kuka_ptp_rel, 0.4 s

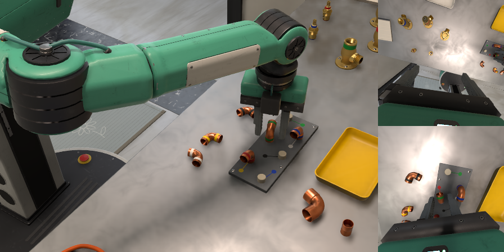R joints 90 5 -99 69 -87 81 -41, 654 60 31, 0 0 -100, 97 26 0, 34. L joints 117 56 -104 92 105 -97 36, 603 374 245, 0 0 -100, 0 -100 0, 110. Torso joints 590. Camera 904 -583 688, -41 60 -69, 85 52 -5

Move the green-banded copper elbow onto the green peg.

R: PTP_REL {A1 -0.14, A2 -0.13, A3 -0.05, A4 -0.29, A5 0.00, A6 -0.01, A7 -0.16}
R: GRIP(0.2)
